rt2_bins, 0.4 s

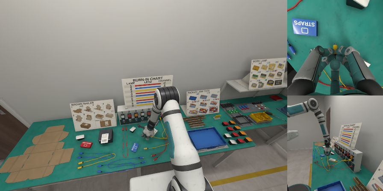R 543 66 61, 6 20 -98, 21 -96 -18, 15, tips 0 -16 147, 16 -5 147, 7 6 143, 12 -17 93, -7 -4 143. Base. Camera 27 174 1010, 76 -12 -64, -16 -99 0

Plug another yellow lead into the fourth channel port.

0 141 129 129 113 109 97 237 128 128 128 128 128 128 128 128 128 128 128 128 128 128 128 128 128 128
